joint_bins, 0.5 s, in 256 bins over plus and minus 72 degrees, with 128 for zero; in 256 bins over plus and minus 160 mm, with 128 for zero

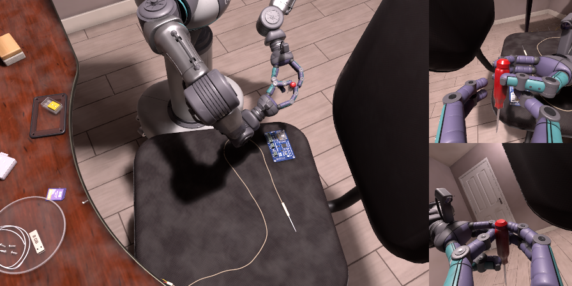R joints 97 46 17 109 84 -87 -80, 331 -145 655, 56 75 35, 82 -46 -33, 9, tips 0 -9 95, 8 12 96, -8 12 96. L joints 93 8 67 111 13 47 -8, 330 -131 641, 54 -70 -47, -83 -51 -20, 30, tips 0 21 96, 8 -20 97, -8 -20 97. Torso joints 21. Camera 337 -774 1344, -17 51 -85, 95 31 0

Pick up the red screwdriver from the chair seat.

128 128 128 128 128 128 128 0 128 128 128 128 128 128 128 128 128 128 128 128 128 128 128 128 51 128 122 128 128 134 128 128 134 128 128
